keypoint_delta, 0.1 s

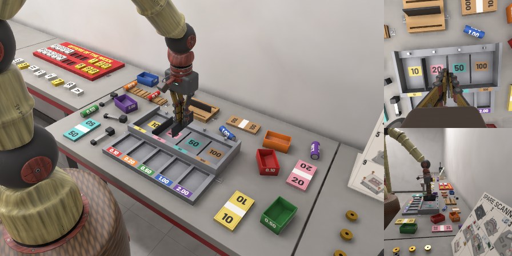R -8 539 763, 4 100 6, 80 0 -60, 4. Base. Camera 630, 2 60 80, 100 -4 0

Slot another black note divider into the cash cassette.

R501528498502501496495501503 B500500500
